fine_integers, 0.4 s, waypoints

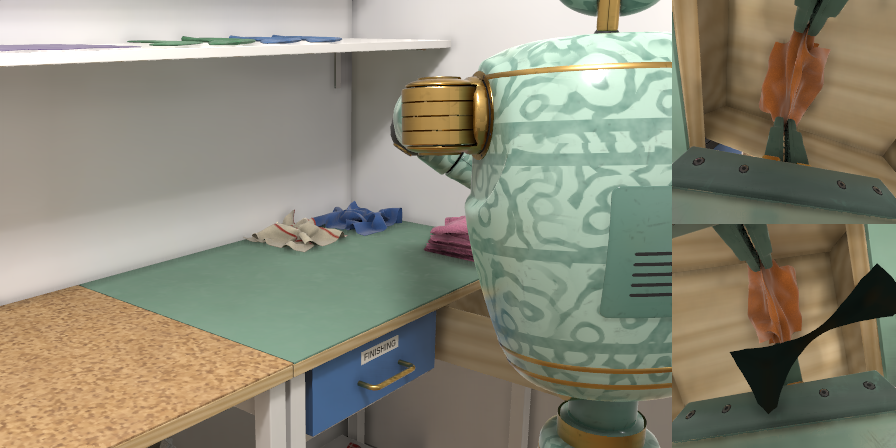R 476 -96 759, 0 36 -93, 74 63 24, 2. L 398 -10 759, 17 15 -97, -74 -64 -23, 4. Base. Camera -1020 561 1312, 96 -15 -24, -16 -99 0
47618,-9613,75930,-11831,-27013,-4999,194,39772,-1026,75884,-26599,12185,-1352,415,0,0,0

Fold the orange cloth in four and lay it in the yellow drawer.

45458,-11489,73415,-11790,-27131,-5449,4,37647,-2904,73506,-26265,12042,-1638,648,-1,-1,1
